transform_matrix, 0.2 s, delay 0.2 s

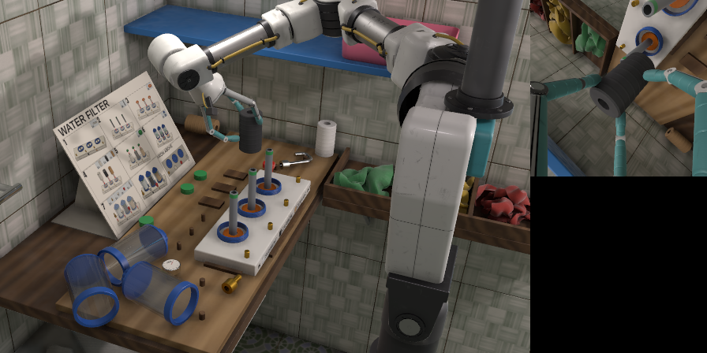R 495 -479 1035, -37 -61 -70, 92 -15 -36, 64, tips 0 -34 201, 39 22 199, -30 21 201. Base. Camera -25 849 1702, 29 -82 -50, -93 -36 5
matrix: -0.114 0.921 -0.372 0.495 0.777 -0.150 -0.611 -0.479 -0.618 -0.359 -0.699 1.035; gripper: 0.064; thumb: 0.000 -0.034 0.201; index: 0.039 0.022 0.199; middle: -0.030 0.021 0.201
base: 0.000 0.000 0.000

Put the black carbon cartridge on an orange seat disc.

matrix: -0.104 0.917 -0.384 0.460 0.785 -0.162 -0.599 -0.405 -0.611 -0.364 -0.703 1.033; gripper: 0.050; thumb: 0.000 -0.028 0.200; index: 0.040 0.023 0.199; middle: -0.024 0.014 0.200
